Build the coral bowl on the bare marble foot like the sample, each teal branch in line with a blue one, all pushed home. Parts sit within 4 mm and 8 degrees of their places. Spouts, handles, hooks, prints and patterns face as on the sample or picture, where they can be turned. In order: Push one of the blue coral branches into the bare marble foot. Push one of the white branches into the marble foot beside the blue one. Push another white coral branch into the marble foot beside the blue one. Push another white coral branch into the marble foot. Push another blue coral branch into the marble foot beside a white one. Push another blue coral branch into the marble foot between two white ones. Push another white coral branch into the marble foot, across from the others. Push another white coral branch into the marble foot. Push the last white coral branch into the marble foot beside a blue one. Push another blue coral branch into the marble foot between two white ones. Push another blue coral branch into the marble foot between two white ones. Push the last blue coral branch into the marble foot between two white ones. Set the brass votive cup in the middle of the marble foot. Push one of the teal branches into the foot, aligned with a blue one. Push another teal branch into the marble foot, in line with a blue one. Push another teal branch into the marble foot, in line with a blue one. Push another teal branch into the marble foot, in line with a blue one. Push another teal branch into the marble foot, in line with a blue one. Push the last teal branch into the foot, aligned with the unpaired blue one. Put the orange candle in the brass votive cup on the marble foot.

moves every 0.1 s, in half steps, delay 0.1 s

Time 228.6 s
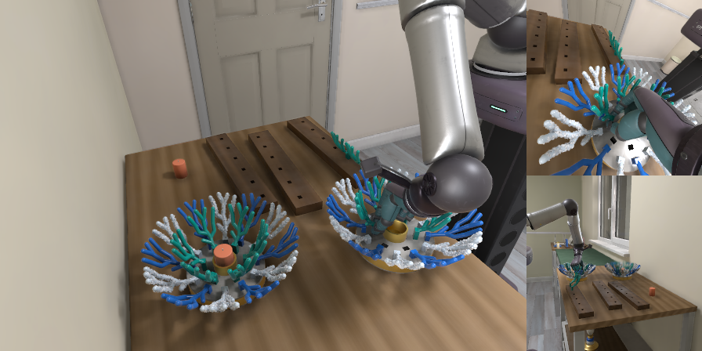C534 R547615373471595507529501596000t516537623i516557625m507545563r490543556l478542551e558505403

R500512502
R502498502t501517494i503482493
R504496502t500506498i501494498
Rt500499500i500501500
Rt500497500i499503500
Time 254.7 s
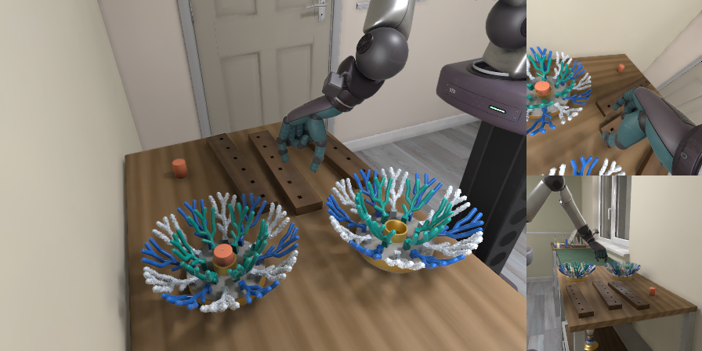C534 R506586395490598486418500558031t515515624i515579625m507544574r490540566l478539559e566478448

R359498600510482496500
R359498600510482496500
R359498598510482496500e463560551
R361498598510482496500
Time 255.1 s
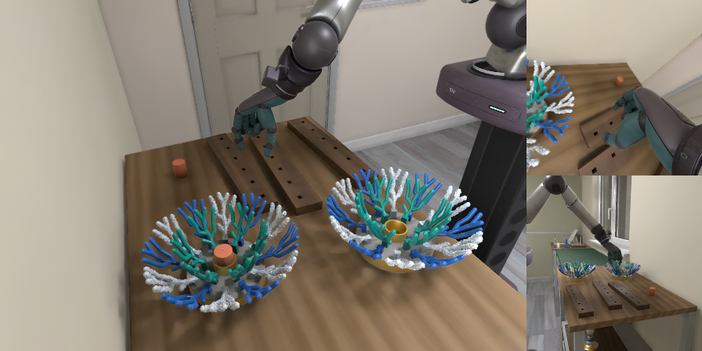C534 R483586410495599490413501550032t515515624i515579625m507544574r490540566l478539559e562485457

R361500598512482496500
R363504596512484496500
R370516590510484498500
R380530583508486498500
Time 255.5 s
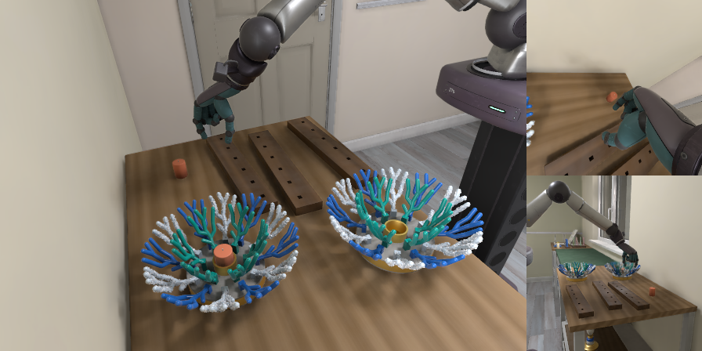C534 R461586425499600495409501542032t515515624i515579625m507544574r490540566l478539559e555497462

R394550575508490500500
R408566565506492500500
R425574552504494500500
R439574542
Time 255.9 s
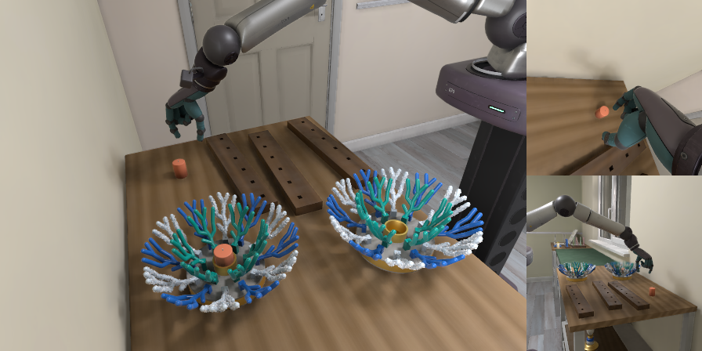C534 R444594437500600499407501536032t515515624i515579625m507544574r490540566l478539559e548514462

R455560531502496502500
R469544523
R482526512
hold
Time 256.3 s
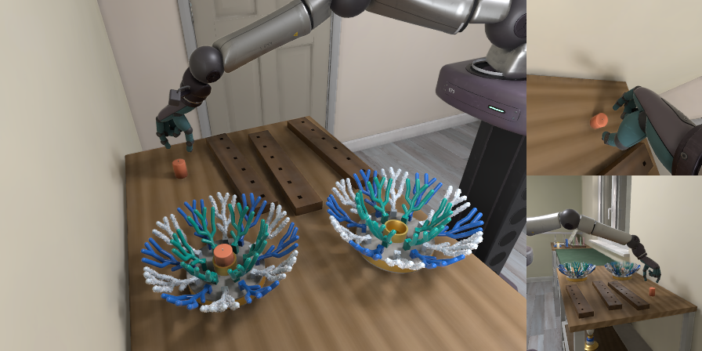C534 R437603443500600500406500534032t515515624i515579625m507544574r490540566l478539559e545525460

hold
hold
hold
hold
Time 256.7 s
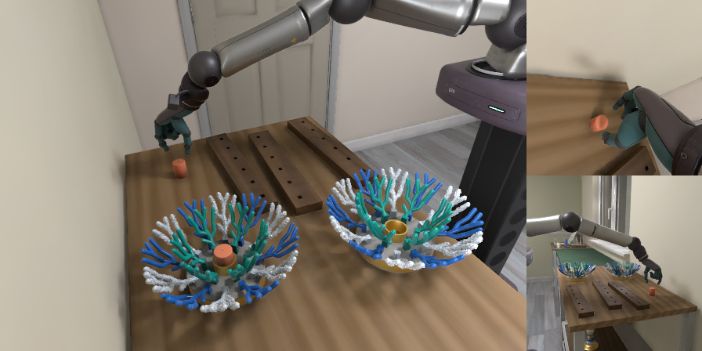C534 R436604443500600500406500534032t515515624i515579625m507544574r490540566l478539559e545526459

hold
R504498500
R506498498
hold
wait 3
